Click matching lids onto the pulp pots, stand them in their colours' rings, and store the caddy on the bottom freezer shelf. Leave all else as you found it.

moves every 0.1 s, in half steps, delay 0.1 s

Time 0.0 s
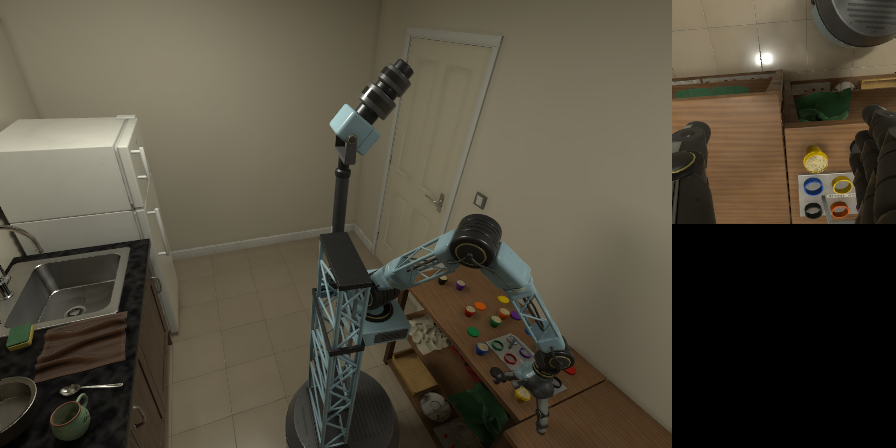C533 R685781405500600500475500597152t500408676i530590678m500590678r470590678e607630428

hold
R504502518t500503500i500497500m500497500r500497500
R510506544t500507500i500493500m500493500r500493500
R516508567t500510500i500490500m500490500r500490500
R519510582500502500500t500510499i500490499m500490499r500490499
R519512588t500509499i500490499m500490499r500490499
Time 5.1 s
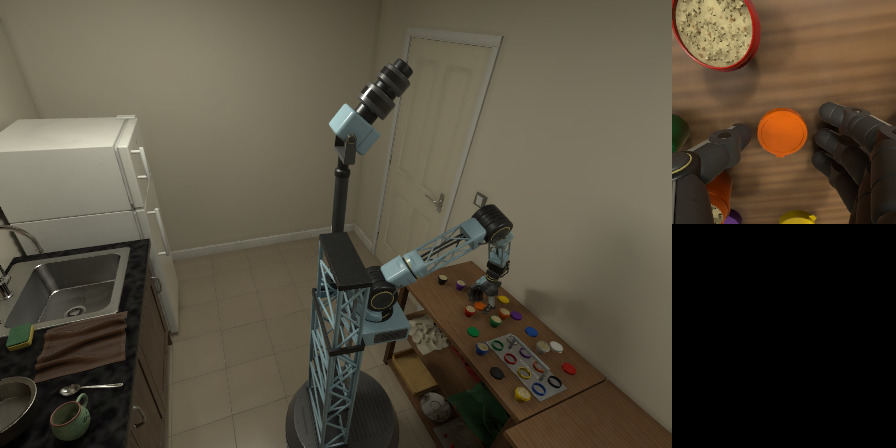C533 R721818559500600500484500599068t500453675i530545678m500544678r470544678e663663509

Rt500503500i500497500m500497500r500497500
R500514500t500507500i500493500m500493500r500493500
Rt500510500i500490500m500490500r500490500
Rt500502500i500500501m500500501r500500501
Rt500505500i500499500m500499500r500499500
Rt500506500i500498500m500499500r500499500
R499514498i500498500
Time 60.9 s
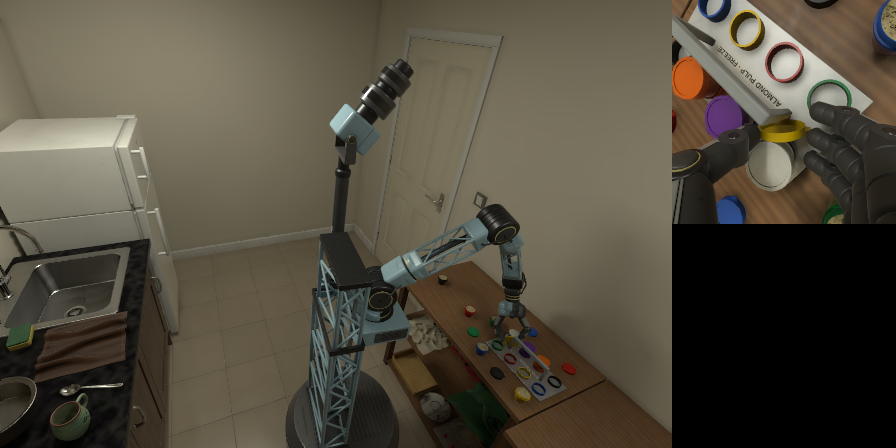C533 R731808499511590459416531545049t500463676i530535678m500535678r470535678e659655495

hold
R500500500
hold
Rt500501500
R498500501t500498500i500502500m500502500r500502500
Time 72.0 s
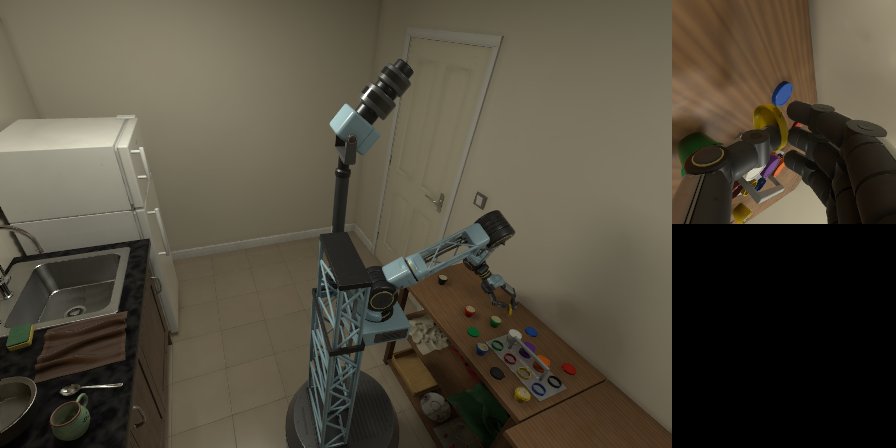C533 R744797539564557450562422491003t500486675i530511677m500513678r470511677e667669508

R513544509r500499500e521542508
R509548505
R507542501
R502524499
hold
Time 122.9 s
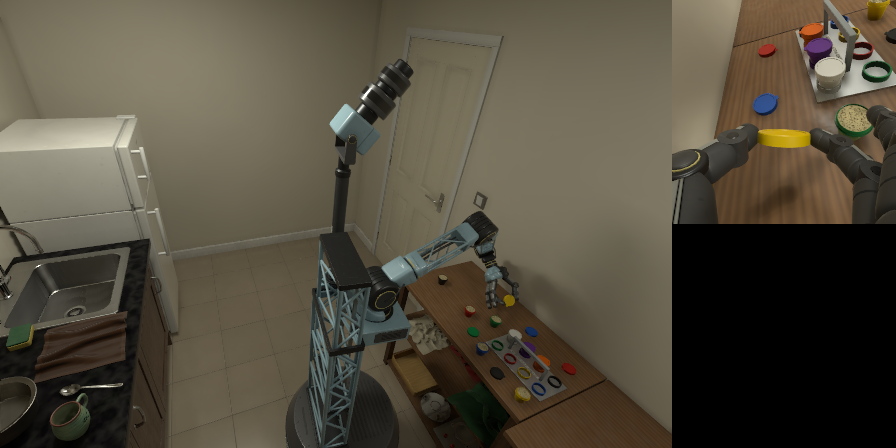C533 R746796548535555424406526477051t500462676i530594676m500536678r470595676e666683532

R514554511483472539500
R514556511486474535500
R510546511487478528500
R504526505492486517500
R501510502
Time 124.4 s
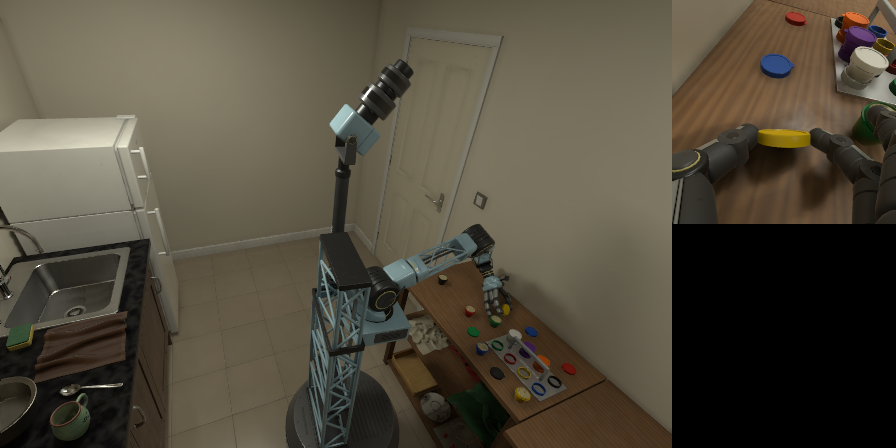C533 R749816551535555424413487451051t500462676i530594676m500536678r470595676e670701537

hold
R498500501t500506499m500491499
Rt500502500m500497500
Rt500499500m500501500
hold
Rt500499500
Rt500499500m500500499
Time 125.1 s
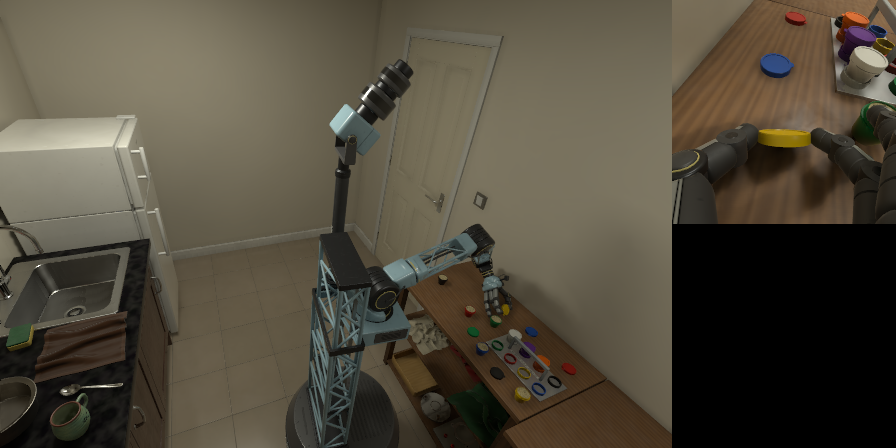C533 R749816551535555424414487451054t500460676i530594676m500538678r470595676e670701537

Rt500496500i500504498m500503500r500504498
Rt500492500i500512494m500507500r500512494
Rt500492500i500516491m500508500r500517491
R499496503i500521488m500505500r500516490
R495482509t500498500i500514491r500516489
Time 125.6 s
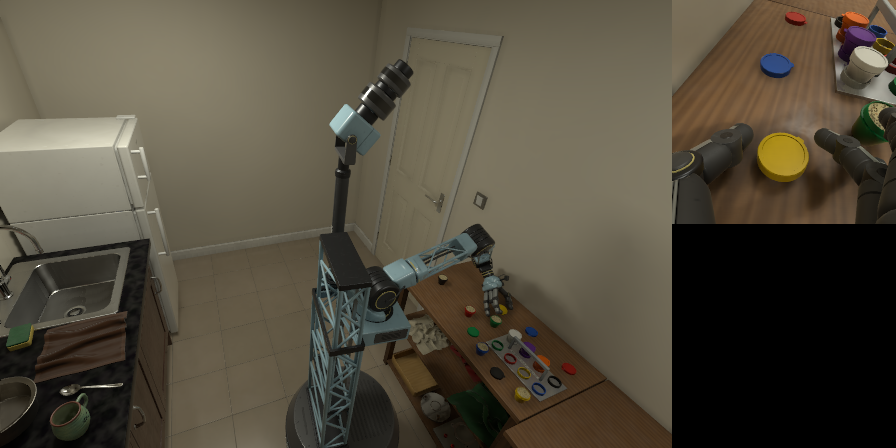C533 R749815551535555424414487451068t500454676i530607669m500545678r470608669e670701537

R492466517t500499500i500511492r500513490e496482500
R490456520i500507494e495476498
R490454520i500506495r500504496
R492456519i500504497r500503497
R492464517i500502498r500504496
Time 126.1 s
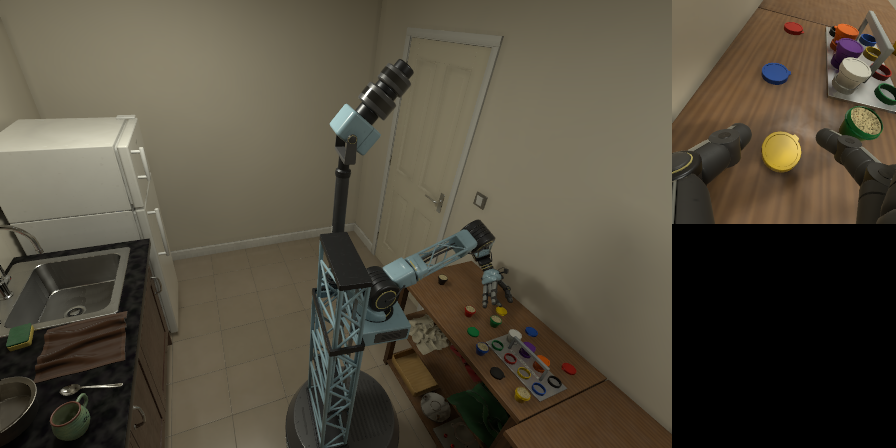C533 R747807555535555424414487451070t500452676i530622659m500545678r470621660e669696537

R496482511r500503497
Rr500505496
hold
Ri500503497r500504496
Ri500505495r500501499
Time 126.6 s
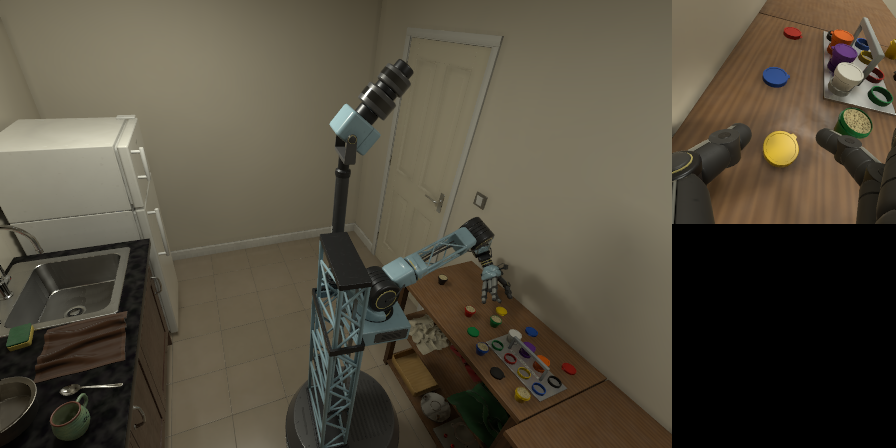C533 R746802558535555424414487451070t500452676i530620661m500545678r470624657e667693538

Rt500493502i500501499m500507502r500495504
Rt500478504i500490507m500517503r500485512
Rt500465502i500484510m500533502r500474517
Rt500463498i500480511m500533499r500472516
Ri500488506m500523498r500479511
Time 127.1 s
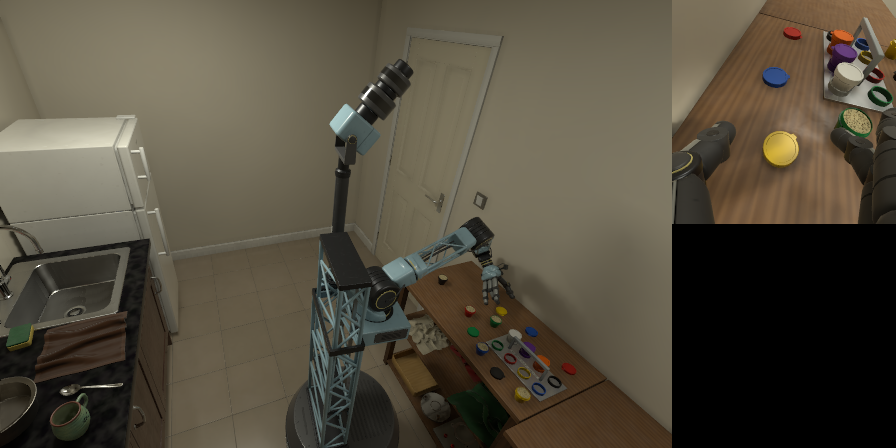C533 R746802558535555424414487451119t500428680i530604673m500570681r470606671e667693538

R499498498m500515497
Rt500493498i500494501
hold
R500500500501500502500t500500499i500495501m500499500r500498500
R502496499508502503500t500505500i500495500m500494500r500495500
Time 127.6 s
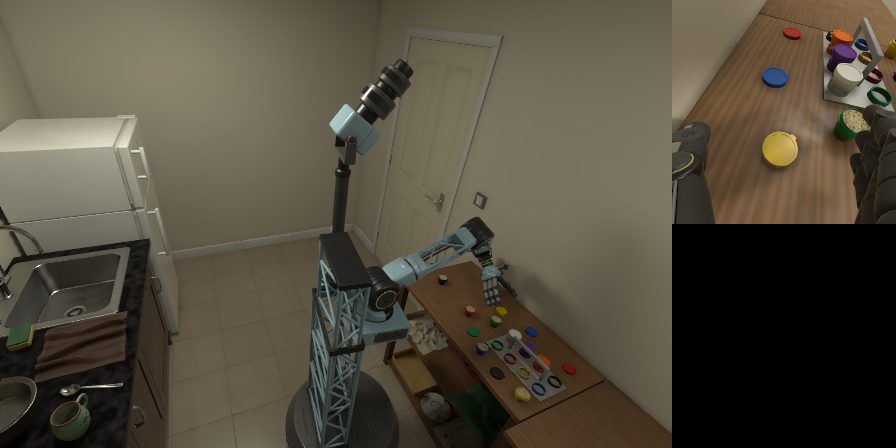C533 R746802558535555424414487451152t500408676i530590678m500590678r470591678e667693538

R501492497518506505500t500508500i500492500m500491500r500492500
R503490496523506507500t500510500i500490500m500490500r500490500
R500492496526506508500t500510500i500490500m500490500r500490500
R501492497526506508500t500509500i500490500m500490500r500490500
R502490495523506507500t500507500i500490500m500490500r500490500
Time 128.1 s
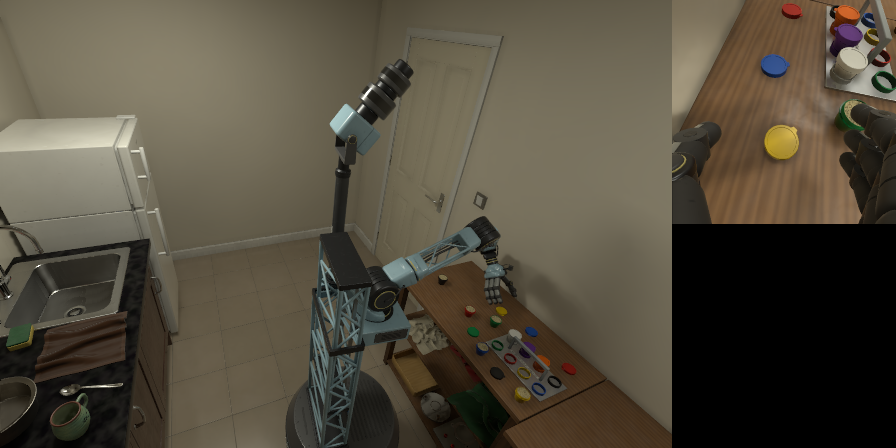C533 R747801557528569433412491454132t500421676i530577678m500576679r470577679e669688530

R503492496523506507500t500506499i500489499m500490499r500490499
R502492495523506507500t500506500i500489500m500489500r500490500
R502492495524506509500t500507499i500489500m500489500r500489500e510484442
R502492495524506509500t500508499i500489500m500489500r500489500
R502492495526508508500t500509500i500488500m500489500r500489500
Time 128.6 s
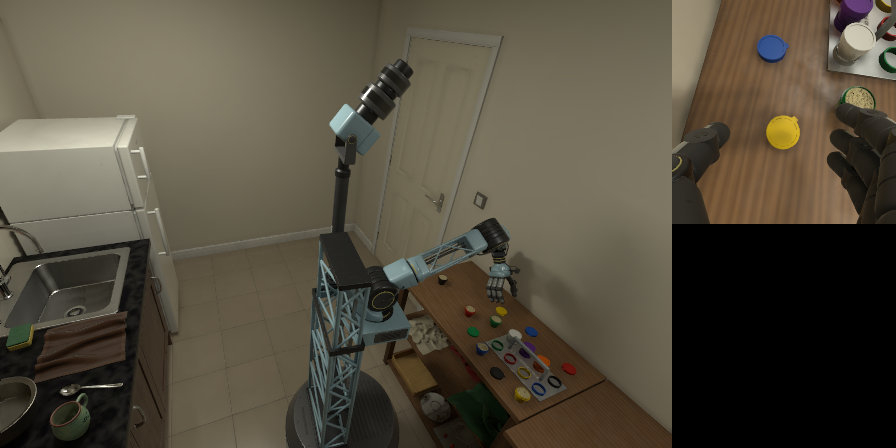C533 R747799557520583448410494457106t500430676i530560678m500560678r470561678e671682518

R500494496525508506500t500509500i500488500m500489500r500489500
R502494495523506507500t500510500i500495500m500495500r500489500
R502496495523506507500t500510500i500495500m500495500r500495500
R502496495526506508500t500510500i500496500m500496500r500496500
R501498493523506507500t500510500
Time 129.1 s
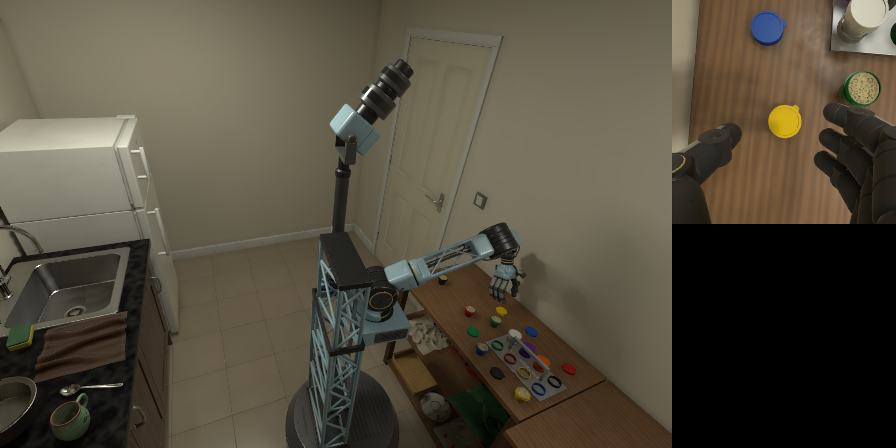C533 R747798556512593466408498462082t500443676i530548678m500548678r470547678e672678504

R501498493520510506500t500501500i500499500m500499500
R500500496518514505500t500507499i500494499m500494499r500494499
R502500495514520502500t500502500i500499500m500499500r500499500
R504502494512522501500m500499500r500499500
R502504495512522501500t500502500m500502500r500502500
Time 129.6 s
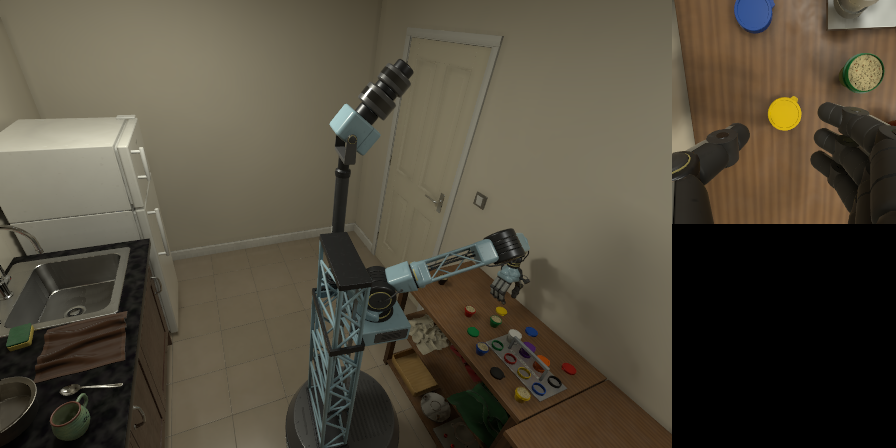C533 R747798555506598479404500472069t500451676i530543677m500543678r470543678e673678494

R501504493511522499500m500501500
R501504493511522499500
R501504493512522501500
R501506493512524501500e505508473
R501508493511524499500
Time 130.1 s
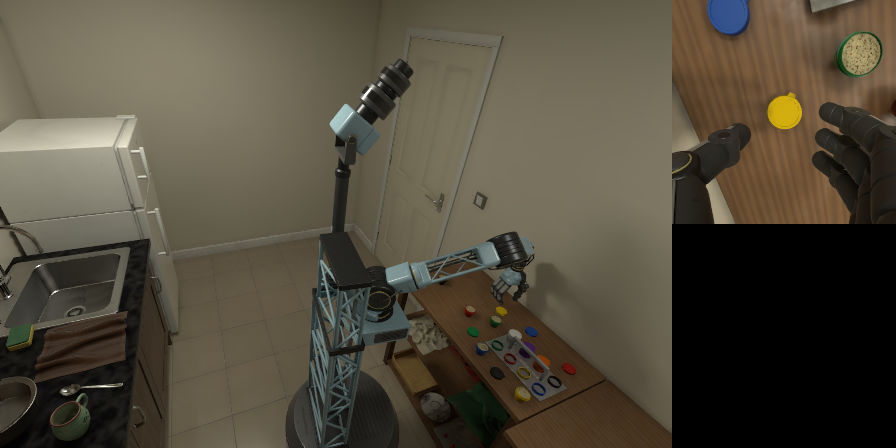C533 R747800553502599489400501494069t500452676i530545678m500545678r470545678e673678489

R501508493509522500500
R501506493510522502500
R502506495512522501500
R499506494511520499500
R500504496506512499500
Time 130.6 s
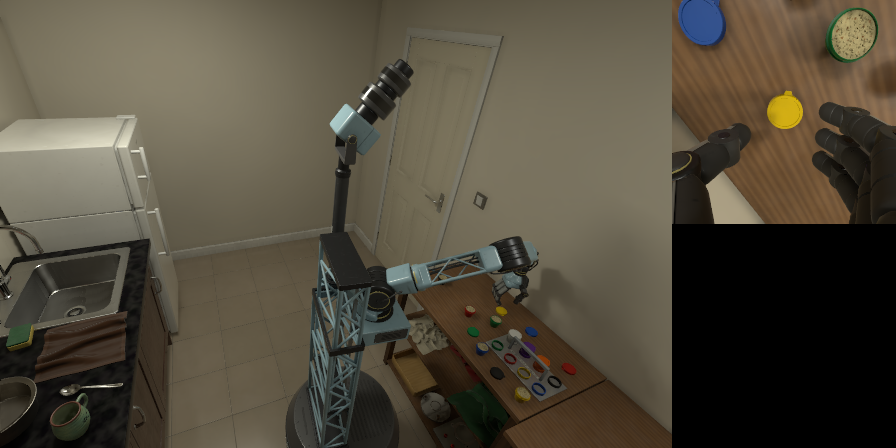C533 R748801552500600497401500513069t500452676i530545678m500545678r470545678e674679483

hold
hold
hold
R497526499
R496554500
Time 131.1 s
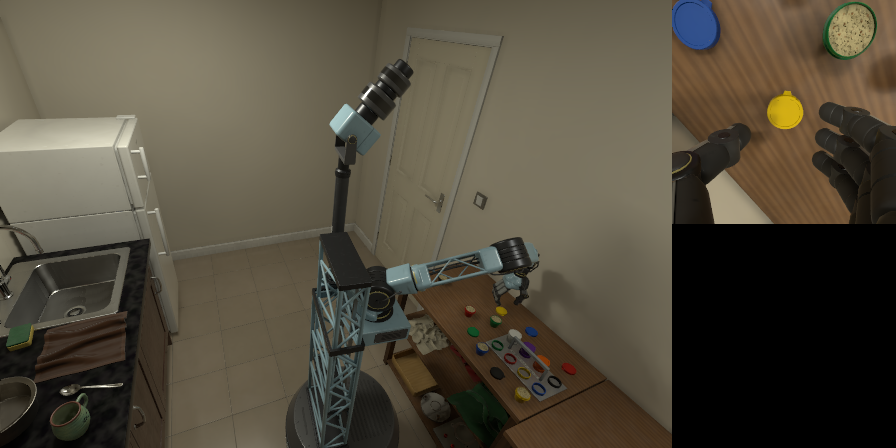C533 R748802552500600500402500519069t500452676i530545678m500545678r470545678e674679481

R496566500
R498554501
R497544499
R499538498
R500522500
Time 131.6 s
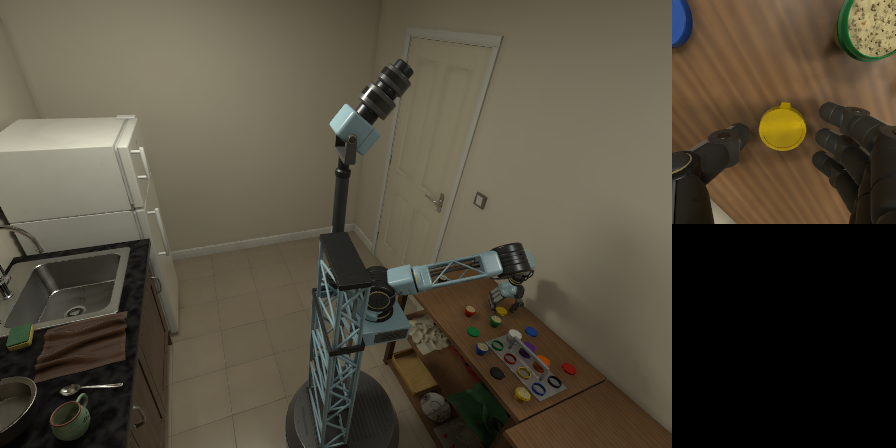C533 R747817552500600500402500519069t500452676i530545678m500545678r470545678e677686483

hold
hold
R500504500t500503500i500497500m500497500r500497500
Rt500507500i500493500m500493500r500493500
Rt500510500i500490500m500490500r500490500
Rt500501500i500500501m500499500r500500501
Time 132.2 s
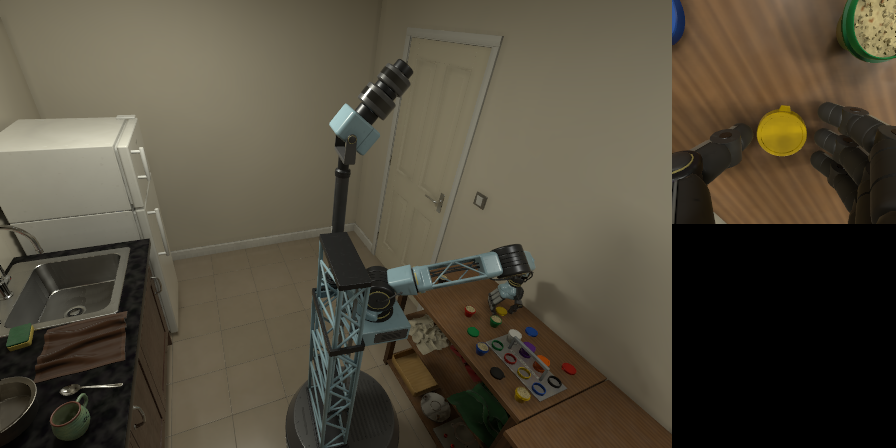C533 R747818552500600500402500518066t500454676i530543678m500543678r470543678e677687483

Rt500504500i500498500m500498500r500499500
Rt500506499i500497500m500498500r500498500
Rt500506499i500497500
Rm500497500
Rt500504500i500497500m500496500r500497500
R502500499i500496500
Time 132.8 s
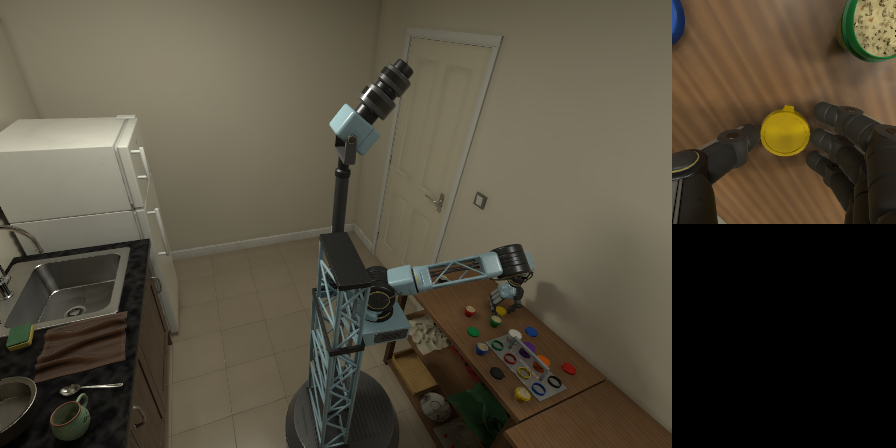C533 R747818552500600500402500519053t500462675i530538678m500538678r470537678e677687483

R501478497
R498448492t500503500i500497500m500495500r500498500e487468482
R492420468500504500500i500498500m500494500r500498500
R485416441500510500500t500504499i500498500m500494499r500498500
R477432418500514500500i500498500r500498500
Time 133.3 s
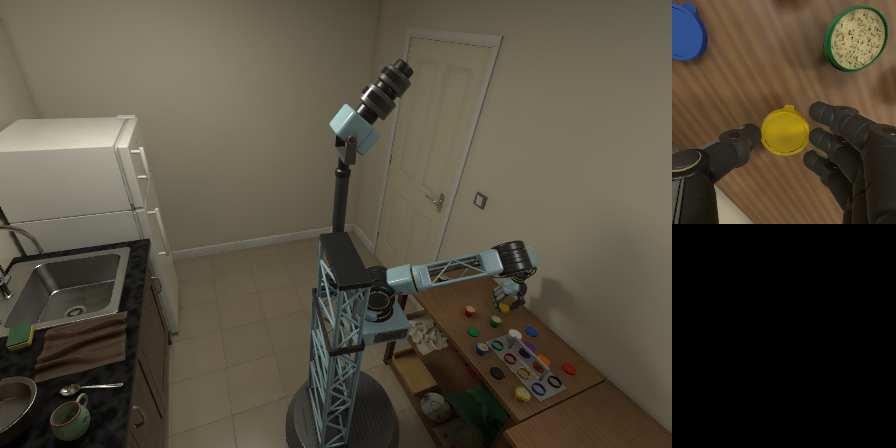C533 R746807547500600500402500521051t500463676i530534678m500538679r470534678e675681480

R472450403500518500500t500505499m500494499
R472462394501518502500
R474464393501518502500i500499500r500499500
R472466394499518503500
R469470393499520503500e455458437
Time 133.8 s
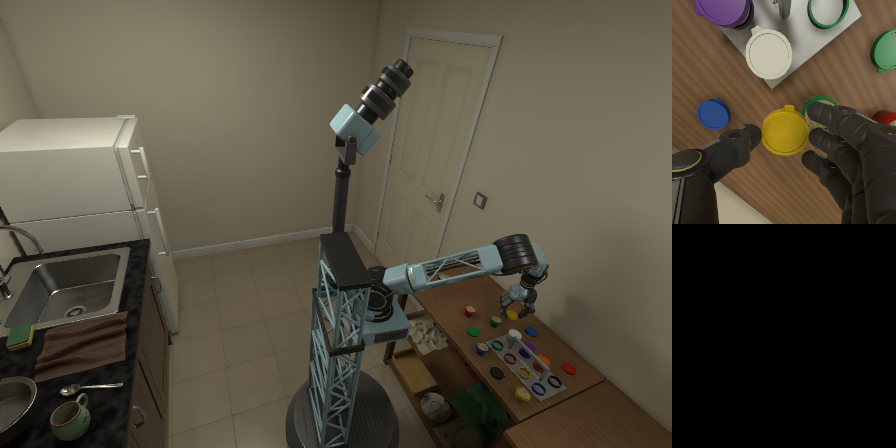C533 R739794521501600500407501536050t500464676i530532678m500537679r470532678e663664463

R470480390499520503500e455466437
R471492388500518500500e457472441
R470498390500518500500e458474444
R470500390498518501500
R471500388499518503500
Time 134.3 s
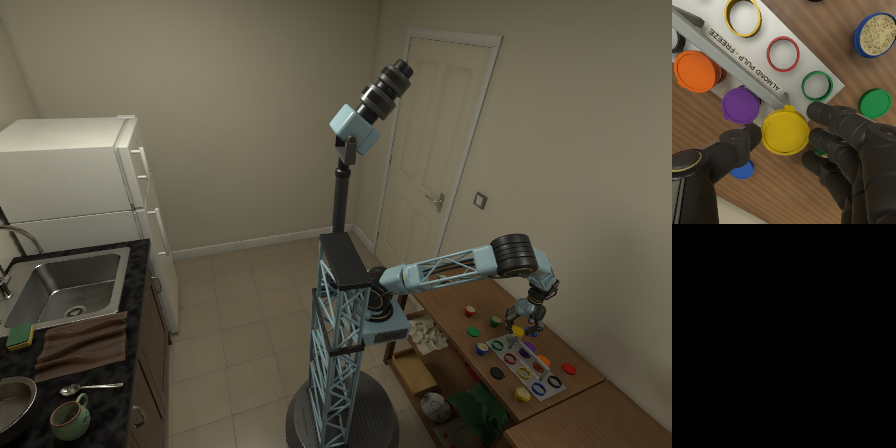C533 R731791492501600500414501552050t500464676i530532678m500537679r470532678e651654447

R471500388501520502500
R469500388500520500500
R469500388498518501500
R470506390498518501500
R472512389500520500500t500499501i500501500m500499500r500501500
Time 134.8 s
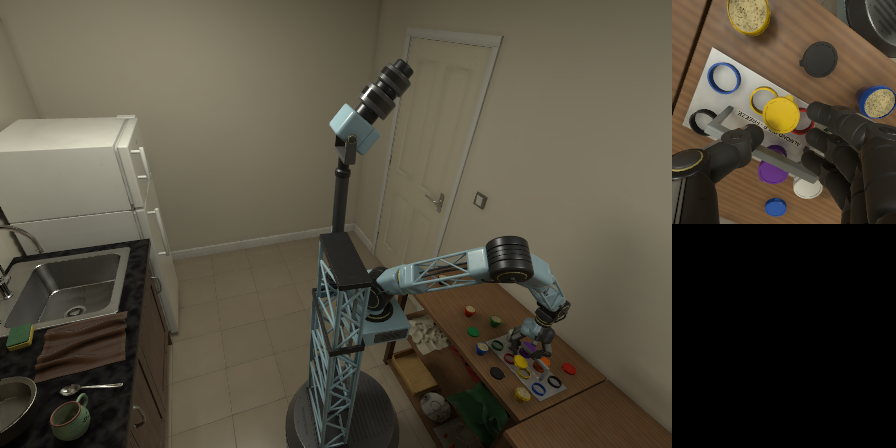C533 R723791463500600500424500565043t500467675i530532678m500533678r470532678e640649434

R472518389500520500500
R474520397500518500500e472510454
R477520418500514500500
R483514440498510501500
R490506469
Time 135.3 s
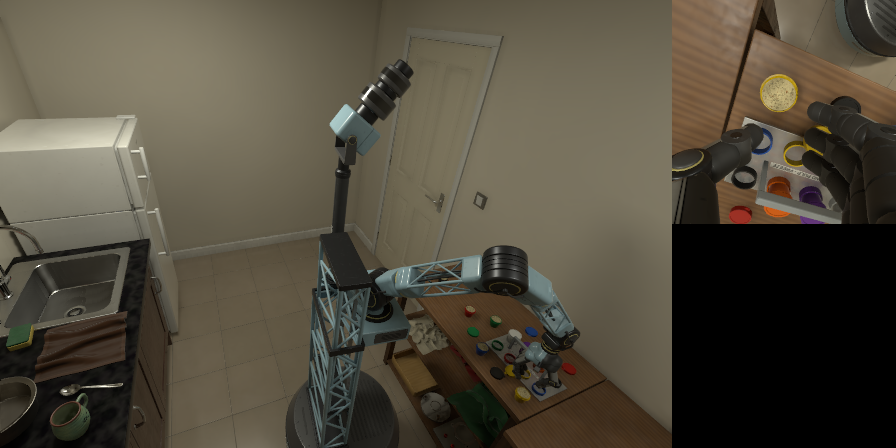C533 R717796437500600500436500576044t500465676i530532678m500532678r470533678e632650422

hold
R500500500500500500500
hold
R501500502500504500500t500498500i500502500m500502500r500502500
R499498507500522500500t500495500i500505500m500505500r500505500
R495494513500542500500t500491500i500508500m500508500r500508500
